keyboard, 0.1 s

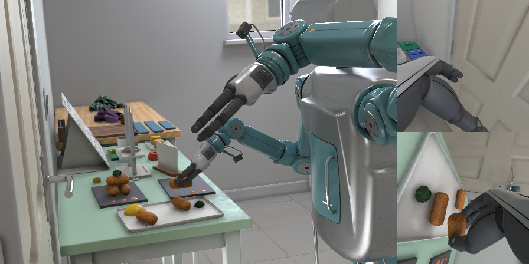R -72 456 1540, -71 67 21, -28 1 -96, 26, tips 15 25 124, 21 67 125, 4 65 126. L 3 158 881, -75 65 13, 14 -3 99, 96, tips 15 12 123, 21 -106 124, 4 -106 125. Base. Camera 537, -1 20 98, 100 5 0

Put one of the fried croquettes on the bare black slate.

R> d2 f1 w10 e4 x15
